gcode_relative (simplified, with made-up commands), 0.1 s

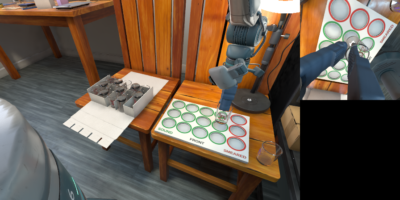R 651 136 520, -8 -7 -99, -71 -69 11, 8. Base. Camera 249 -139 901, 31 72 -62, 90 -44 -7

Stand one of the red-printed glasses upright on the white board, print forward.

G91 G1 X-1.0 Y-0.1 Z-0.3 A0.0 B0.0 C0.0 S5.8
